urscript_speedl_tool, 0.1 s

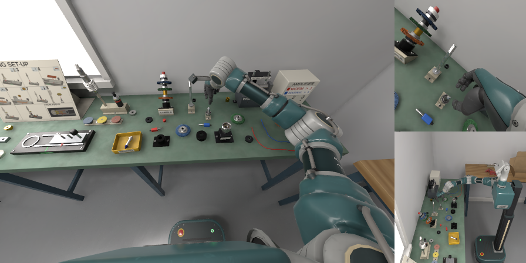R 59 430 530, 1 100 -1, -14 1 99, 30, tips 15 24 124, 24 69 126, 6 69 125, -10 40 66, -21 40 59. Base. Camera 558, 0 80 60, 100 0 0

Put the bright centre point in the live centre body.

speedl(in_tool([0.004, -0.004, 0.022, 0.02, 0.02, 0.00]), a=5)
rq_move(177)
set_thumb([0.000, 0.000, 0.000])
set_index([0.000, 0.000, 0.000])
set_middle([0.000, 0.000, 0.000])
set_ring([0.000, 0.000, 0.000])
set_little([0.000, 0.000, 0.000])
set_base([0.000, 0.000, 0.00])
